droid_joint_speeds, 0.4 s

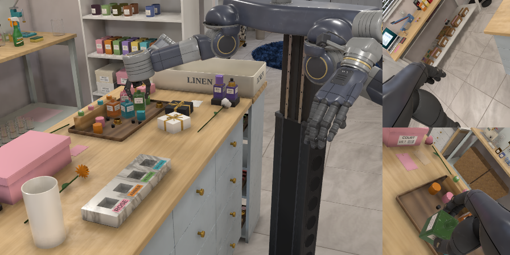R joints 26 80 96 114 -40 -95 -98, 215 -563 151, 2 -2 -100, 77 -64 2, 41, tips 15 18 124, 24 74 125, 6 74 125, -10 41 56, -22 41 51. L joints 92 79 -42 112 87 -102 13, 356 399 350, 0 0 -100, -100 0 0, 96, tips 15 12 123, 21 -106 124, 4 -106 125, -13 -107 122, -28 -104 102. Torso joints 687. Base. Camera 1103 858 737, -58 -71 -40, -77 64 -3

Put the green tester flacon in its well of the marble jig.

[-0.82, -0.04, 0.09, 0.37, 0.01, -0.28, -0.35, 0.73, 0.000, 0.000, 0.000, 0.000, 0.000, 0.000, 0.000, 0.000, 0.000, -0.001, 0.003, -0.002, 0.000, 0.000, 0.000, 0.00, 0.00, 0.00, 0.00, 0.00, 0.00, 0.00, 0.00, 0.000, 0.000, 0.000, 0.000, 0.000, 0.000, 0.000, 0.000, 0.000, 0.000, 0.000, 0.000, 0.000, 0.000, 0.000, 0.000, 0.000, 0.000, 0.000]
